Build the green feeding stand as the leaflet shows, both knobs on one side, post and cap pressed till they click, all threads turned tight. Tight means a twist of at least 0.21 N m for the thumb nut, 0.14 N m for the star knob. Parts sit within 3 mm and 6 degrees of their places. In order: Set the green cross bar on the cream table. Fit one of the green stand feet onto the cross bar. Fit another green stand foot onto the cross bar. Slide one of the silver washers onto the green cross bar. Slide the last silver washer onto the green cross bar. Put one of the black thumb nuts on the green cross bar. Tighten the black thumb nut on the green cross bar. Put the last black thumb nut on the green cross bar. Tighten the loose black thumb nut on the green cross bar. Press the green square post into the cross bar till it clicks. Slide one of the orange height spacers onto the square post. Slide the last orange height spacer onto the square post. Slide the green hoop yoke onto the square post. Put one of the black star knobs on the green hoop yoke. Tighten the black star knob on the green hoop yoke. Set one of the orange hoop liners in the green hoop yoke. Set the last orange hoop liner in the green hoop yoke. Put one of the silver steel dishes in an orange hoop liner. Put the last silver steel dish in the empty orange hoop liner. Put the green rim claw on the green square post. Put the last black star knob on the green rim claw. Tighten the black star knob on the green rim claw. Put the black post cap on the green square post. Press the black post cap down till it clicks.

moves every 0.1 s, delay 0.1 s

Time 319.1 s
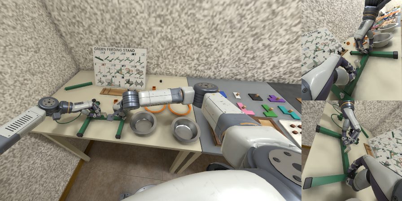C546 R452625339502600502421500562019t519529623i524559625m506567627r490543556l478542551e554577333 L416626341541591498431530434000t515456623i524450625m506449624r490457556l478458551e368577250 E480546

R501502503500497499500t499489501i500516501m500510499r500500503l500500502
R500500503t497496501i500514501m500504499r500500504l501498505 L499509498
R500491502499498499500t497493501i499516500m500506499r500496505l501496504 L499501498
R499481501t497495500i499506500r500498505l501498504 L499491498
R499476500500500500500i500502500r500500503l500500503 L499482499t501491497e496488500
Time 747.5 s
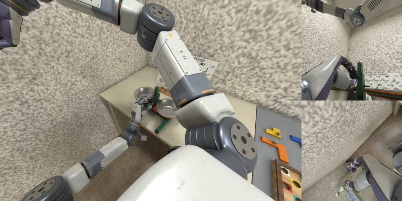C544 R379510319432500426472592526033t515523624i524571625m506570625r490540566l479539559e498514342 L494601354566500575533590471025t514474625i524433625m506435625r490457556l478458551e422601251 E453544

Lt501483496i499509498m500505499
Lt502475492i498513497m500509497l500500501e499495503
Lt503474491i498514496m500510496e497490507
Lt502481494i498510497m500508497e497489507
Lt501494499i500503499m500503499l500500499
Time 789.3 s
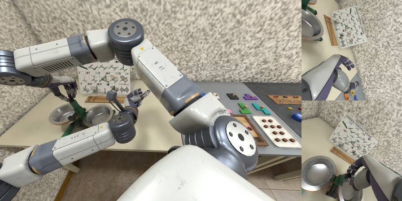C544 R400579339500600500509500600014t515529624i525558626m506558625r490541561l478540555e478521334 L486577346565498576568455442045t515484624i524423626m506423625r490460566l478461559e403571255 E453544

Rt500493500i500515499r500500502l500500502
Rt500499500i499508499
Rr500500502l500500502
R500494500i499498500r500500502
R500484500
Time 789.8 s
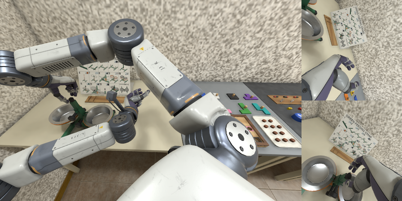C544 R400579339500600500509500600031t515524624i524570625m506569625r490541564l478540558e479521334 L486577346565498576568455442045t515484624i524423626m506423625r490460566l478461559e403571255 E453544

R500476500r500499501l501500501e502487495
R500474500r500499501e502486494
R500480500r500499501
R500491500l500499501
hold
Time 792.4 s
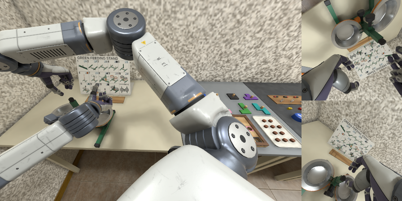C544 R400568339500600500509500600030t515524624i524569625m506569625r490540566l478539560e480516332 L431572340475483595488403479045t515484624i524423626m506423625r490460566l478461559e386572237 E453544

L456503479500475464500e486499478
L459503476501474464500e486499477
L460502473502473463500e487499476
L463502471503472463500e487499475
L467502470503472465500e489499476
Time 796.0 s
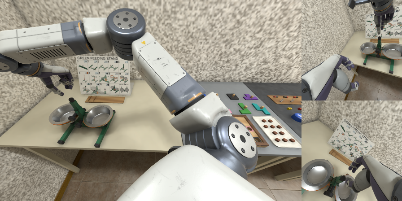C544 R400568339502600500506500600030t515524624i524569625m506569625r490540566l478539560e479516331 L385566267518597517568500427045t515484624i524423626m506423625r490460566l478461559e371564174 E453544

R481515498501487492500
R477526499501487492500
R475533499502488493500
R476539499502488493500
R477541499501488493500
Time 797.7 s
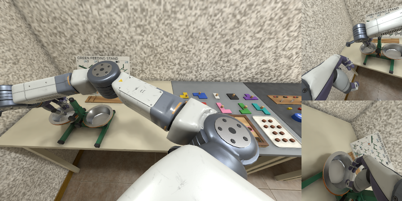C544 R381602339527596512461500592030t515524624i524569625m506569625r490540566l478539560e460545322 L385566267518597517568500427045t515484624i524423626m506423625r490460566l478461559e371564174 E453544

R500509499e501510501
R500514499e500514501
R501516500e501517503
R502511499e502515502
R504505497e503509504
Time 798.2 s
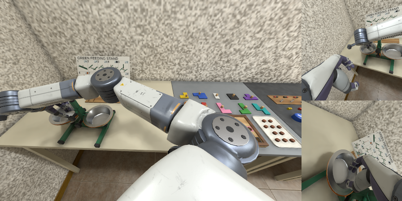C544 R382608338527595512461500592030t515524624i524569625m506569625r490540566l478539560e461552322 L385566267518597517568500427045t515484624i524423626m506423625r490460566l478461559e371564174 E453544

R503500496e502504503
R503500497e503505503
Re502505502
R501500499
hold
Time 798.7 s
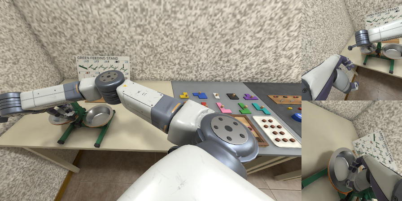C544 R383608337527596512461500592030t515524624i524569625m506569625r490540566l478539560e462554324 L385565267518597517568500427045t515484624i524423626m506423625r490460566l478461559e371564174 E453544

hold
R498499502
R496496504
R496490503
R496485502
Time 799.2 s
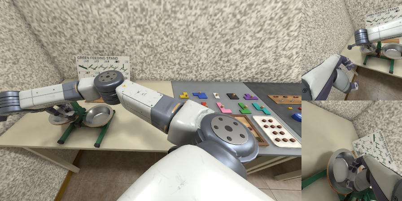C544 R382606338527595512461500592030t515524624i524569625m506569625r490540566l478539560e461553323 L385565267518597517568500427045t515484624i524423626m506423625r490460566l478461559e371564175 E453544

R497482501
R497482501
R498489501
hold
R500500500
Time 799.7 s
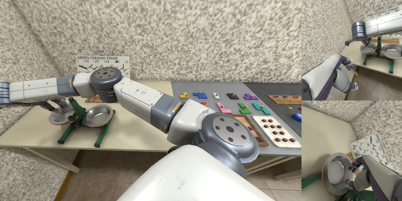C544 R381599338527595512461500592030t515524624i524569625m506569625r490540566l478539560e460550322 L385565267518597517568500427045t515484624i524423626m506423625r490460566l478461559e371564175 E453544

hold
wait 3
R501489501498499502500
R502475502495498504500
R507462504493497506500
R512453506491496507500
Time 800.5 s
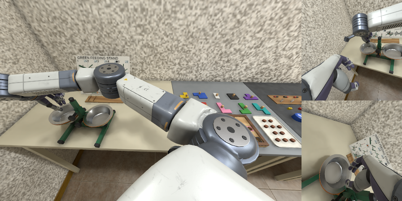C544 R382590339522597506458503591030t515524624i524569625m506569625r490540566l478539560e464546327 L385565267518597517568500427045t515484624i524423626m506423625r490460566l478461559e371564175 E453544

R518450511489496508500
R523454514488495509500
R529459517487495510500e542489533
R535463520486495510500e548493533
R539471522486494510500
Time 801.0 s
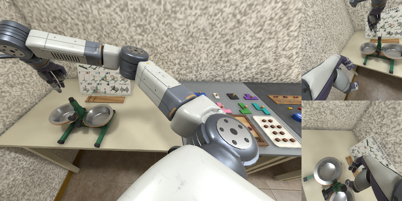C544 R395565346505599485448515584030t515524624i524569625m506569625r490540566l478539560e485539344 L385566267518597517568500427045t515484624i524423626m506423625r490460566l478461559e371564174 E453544

R542479524487494511500
R545489524487495510500
R546497524486495510500
R545507524486494510500
R544515523486494511500e559526510
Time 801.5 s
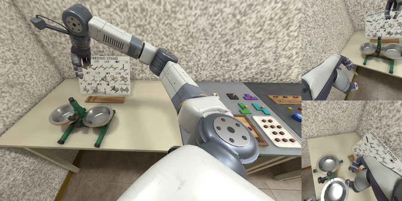C544 R419561358488591461436523573030t515524624i524569625m506569625r490540566l478539560e515549356 L385566267518597517568500427045t515484624i524423626m506423625r490460566l478461559e371564174 E453544

R541524519486495511500
R538532517486495510500
R533540513487495510500
R527545509488495510500
R520549505489495509500
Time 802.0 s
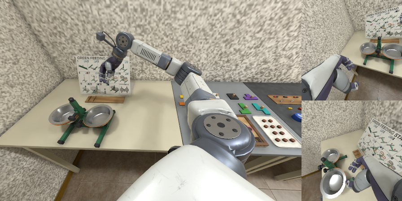C544 R437578365476575438424526560030t515524624i524569625m506569625r490540566l478539560e542564356 L385566267518597517568500427045t515484624i524423626m506423625r490460566l478461559e371564174 E453544

R515553502489495508500
R509554498490496507500e517522491
R504552496491497507500e509519493
R501542495493498505500e503519494
R500529495495498503500e500515495
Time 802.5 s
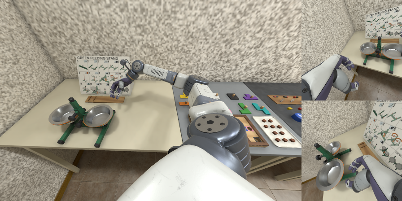C544 R442605364472559424417525550030t515524624i524569625m506569625r490540566l478539560e550576351 L385565267518597517568500427045t515484624i524423626m506423625r490460566l478461559e371564174 E453544

R500515497498499502500
hold
hold
hold
hold
hold
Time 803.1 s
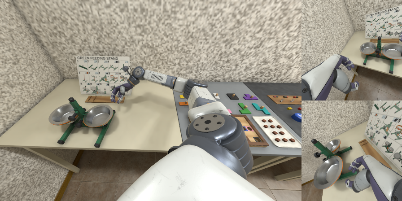C544 R442609363472557423416524549030t515524624i524569625m506569625r490540566l478539560e550578351 L385566267518597517568500427045t515484624i524423626m506423625r490460566l478461559e371564174 E453544

hold
R498502496
R496503493
R495505489
R494505487
R494504488
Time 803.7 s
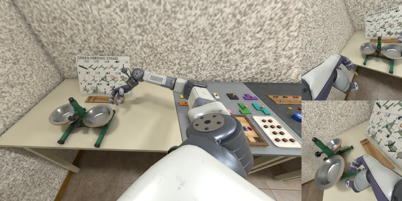C544 R440610359472557423416524549030t515524624i524569625m506569625r490540566l478539560e550579350 L385566267518597517568500427045t515484624i524423626m506423625r490460566l478461559e371564174 E453544

R496502490
R497501494
R498500497
R499500498
R500500498
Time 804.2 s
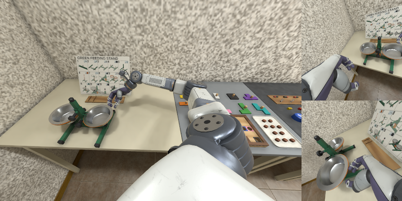C544 R438611356472557423416524549030t515524624i523569625m506569625r490540566l478539560e550580350 L385566267518597517568500427045t515484624i524423626m506423625r490460566l478461559e371564174 E453544

R500500499
R500500500
R501500503
R503499507
R506497512
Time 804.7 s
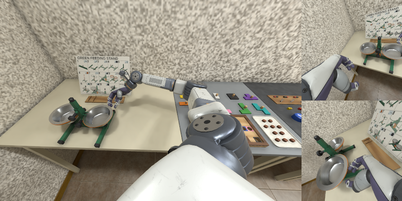C544 R439611357472557423416524549030t515524624i523569625m506569625r490540566l478539560e550579350 L385566267518597517568500427045t515484624i524423626m506423625r490460566l478461559e371564174 E453544

R507495516
R508493518
R507494517
R504496511
hold
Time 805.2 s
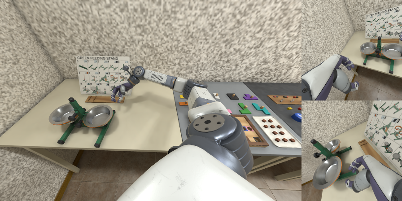C544 R442608365472557423416524549030t515524624i523569625m506569625r490540566l478539560e549578351 L385566267518597517568500427045t515484624i524423626m506423625r490460566l478461559e371564174 E453544

R500500500
hold
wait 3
R503483508t500487500i500513500m500513500
R506466517t500485500i500515500m500516500
R508459522i500512500m500512500
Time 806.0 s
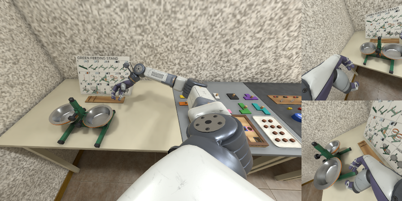C544 R444601369471557423416524549050t515515624i524580625m506580625r490540566l478539560e549576352 L385566267518597517568500427045t515484624i524423626m506423625r490460566l478461559e371564174 E453544

R508464521
R505478514
hold
R500500500
hold
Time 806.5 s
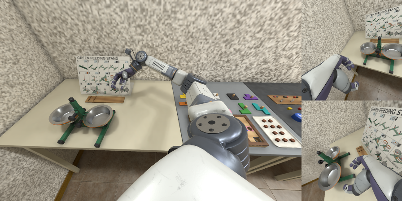C544 R446591375472557423416524549060t515509624i524584625m506584625r490540566l478539560e547573353 L385566267518597517568500427045t515484624i524423626m506423625r490460566l478461559e371564174 E453544

R500500500
hold
hold
hold
hold
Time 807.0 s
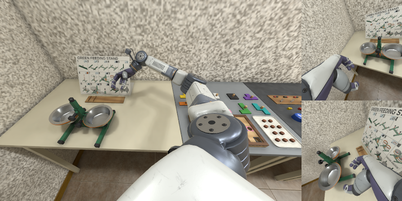C544 R446591375472557423416524549060t515509624i524584625m506584625r490540566l478539560e547573353 L385566267518597517568500427045t515484624i524423626m506423625r490460566l478461559e371564174 E453544

hold
hold
hold
hold
hold
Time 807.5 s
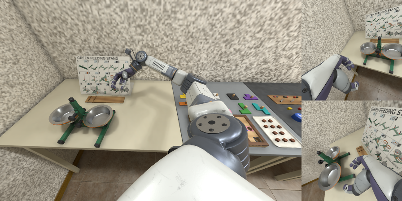C544 R446591375472557423416524549060t515509624i524584625m506584625r490540566l478539560e547573353 L385566267518597517568500427045t515484624i524423626m506423625r490460566l478461559e371564174 E453544

done
